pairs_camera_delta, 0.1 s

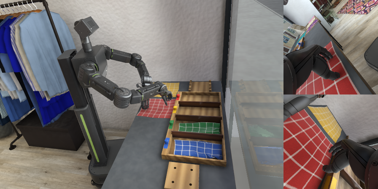R 186 54 1452, 31 85 43, 26 -51 82, 44, tips 12 11 105, 18 67 106, 3 67 105, -11 68 102, -23 70 92. L 23 89 1525, 15 86 48, 27 -50 82, 50, tips 12 -6 104, 17 -67 105, 4 -70 106, -11 -67 102, -23 -70 92. Base. Camera 844, -15 -86 -49

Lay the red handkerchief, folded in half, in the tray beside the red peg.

R: position x=+0 y=+0 z=+0 grip=+1 thumb thumb_x=+0 thumb_y=+0 thumb_z=+0 index index_x=+0 index_y=+0 index_z=+0 middle middle_x=+0 middle_y=-1 middle_z=+0 ring ring_x=+0 ring_y=+0 ring_z=+0 little little_x=+0 little_y=-1 little_z=+0 | L: position x=+0 y=+2 z=+1 rotation rx=-0.1 ry=-0.1 rz=+0.1 grip=-17 thumb thumb_x=+1 thumb_y=-14 thumb_z=-1 index index_x=+0 index_y=+3 index_z=+0 middle middle_x=+0 middle_y=+3 middle_z=-1 ring ring_x=+0 ring_y=+1 ring_z=+0 little little_x=+0 little_y=+4 little_z=+0 | base forward=+0 left=+0 turn_left=+0.0
